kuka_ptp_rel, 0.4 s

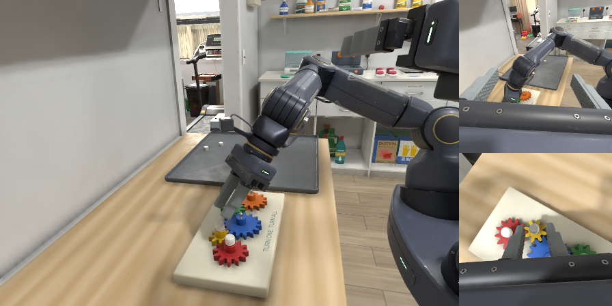R joints 2 66 65 91 84 -62 53, 536 121 100, 48 33 -81, 56 -83 0, 32. L joints 22 -20 -16 109 58 101 64, 290 243 391, 38 -92 -13, -92 -35 -20, 110. Torso joints 503. Camera 389 637 424, 23 -90 -36, -97 -23 -4

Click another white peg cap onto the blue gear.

R: PTP_REL {A1 10.30, A2 -6.27, A3 3.19, A4 4.21, A5 2.28, A6 -1.18, A7 0.36}
L: PTP_REL {A1 -0.01, A2 0.06, A3 0.01, A4 -0.08, A5 0.02, A6 0.01, A7 0.04}
